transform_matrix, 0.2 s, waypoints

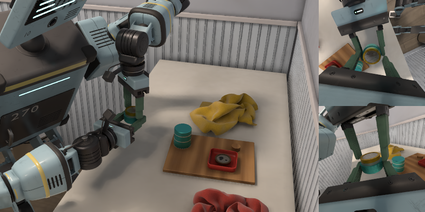R 404 155 135, -22 98 0, 98 22 1, 55. L 405 154 165, 0 -1 -100, -96 26 0, 64. Base. Camera 1110 -457 719, -60 62 -50, 71 70 1
right matrix: -0.013 0.976 -0.217 0.404 0.001 0.217 0.976 0.155 1.000 0.013 -0.004 0.135; gripper: 0.055
left matrix: -0.264 -0.964 -0.005 0.405 -0.964 0.264 -0.014 0.154 0.015 0.001 -1.000 0.165; gripper: 0.064
base: 0.000 0.000 0.000

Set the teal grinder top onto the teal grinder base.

right matrix: -0.013 0.976 -0.217 0.403 0.001 0.217 0.976 0.155 1.000 0.012 -0.004 0.135; gripper: 0.044
left matrix: -0.256 -0.967 0.000 0.405 -0.967 0.256 -0.015 0.154 0.014 -0.004 -1.000 0.171
